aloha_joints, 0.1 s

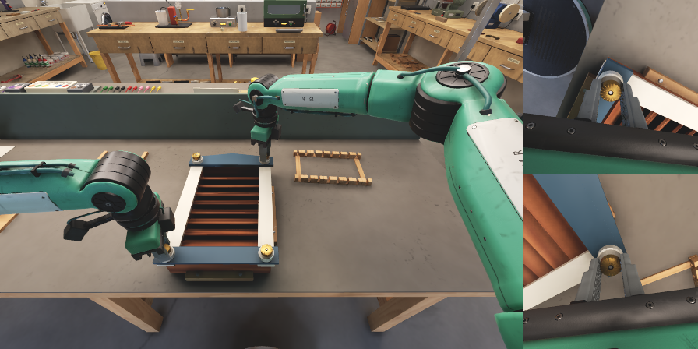R joints 102 10 -110 70 -73 78 167, 683 -9 99, 1 -1 -100, 94 -35 1, 24. L joints 93 58 -93 142 91 -89 -168, 361 213 100, 0 0 -100, 95 30 0, 25. Torso joints 606. Base. Head 0 44. Camera 138 2 541, 72 0 -70, 0 -100 0
[1.626, 1.009, -1.617, 2.479, 1.589, -1.547, -2.939, 0.22, 1.785, 0.170, -1.924, 1.225, -1.274, 1.355, 2.915, 0.22, 0.606, 0.000, 0.000, 0.000, 0.002, 0.766]

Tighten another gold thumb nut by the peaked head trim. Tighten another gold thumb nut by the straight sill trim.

[1.626, 1.010, -1.617, 2.478, 1.590, -1.547, -2.936, 0.00, 1.788, 0.170, -1.925, 1.229, -1.279, 1.352, 2.916, 0.00, 0.606, 0.000, 0.000, 0.000, 0.003, 0.766]
